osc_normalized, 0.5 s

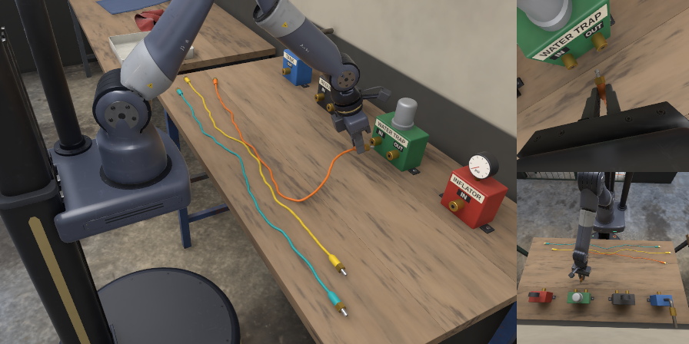R 592 -146 67, 34 -9 -94, -25 -97 0, 13. Base. Camera -47 -833 673, 36 70 -61, 90 -45 2

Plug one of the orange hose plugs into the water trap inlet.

[0.016, 0.062, -0.026, -0.001, 0.001, 0.119, 1.00, 0.000, 0.000, 0.000]
